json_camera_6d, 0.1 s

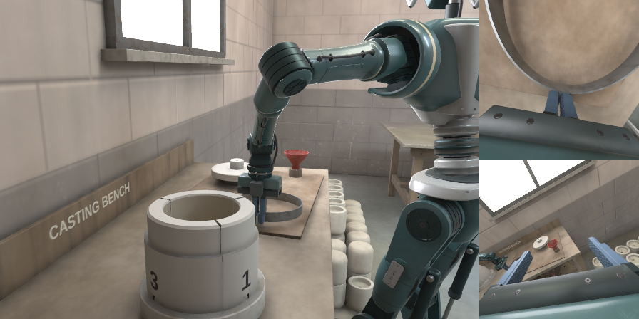R 697 -292 1450, -92 13 37, 37 -1 93, 110. L 53 162 1051, -1 98 21, 95 8 -30, 6. Base. Camera 434, 1 -97 -23
{"right": {"position": [0.697, -0.292, 1.450], "rotation": [-0.127, -0.991, 0.040, 0.369, -0.010, 0.930], "gripper": 0.110}, "left": {"position": [0.053, 0.162, 1.051], "rotation": [0.305, -0.200, 0.931, 0.952, 0.078, -0.296], "gripper": 0.006}, "base": [0.000, 0.000, 0.000]}

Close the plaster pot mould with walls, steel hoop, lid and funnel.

{"right": {"position": [0.698, -0.292, 1.450], "rotation": [-0.126, -0.991, 0.040, 0.368, -0.010, 0.930], "gripper": 0.110}, "left": {"position": [0.054, 0.136, 1.046], "rotation": [0.305, -0.218, 0.927, 0.952, 0.080, -0.294], "gripper": 0.000}, "base": [0.000, 0.000, 0.000]}
